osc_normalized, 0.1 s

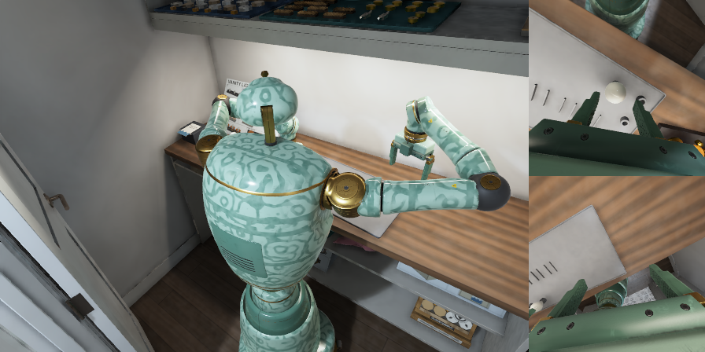R 370 -336 1087, -2 0 -100, -39 -92 1, 110. L 377 126 938, -1 1 -100, -15 99 1, 59. Base. Camera -541 -443 1772, 62 48 -63, 54 -83 -10

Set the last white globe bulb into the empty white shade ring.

[0.000, 0.000, 0.000, 0.000, 0.000, 0.000, -1.00, 0.006, -0.006, -0.028, 0.000, 0.000, 0.000, -0.02, 0.000, 0.000, 0.000]
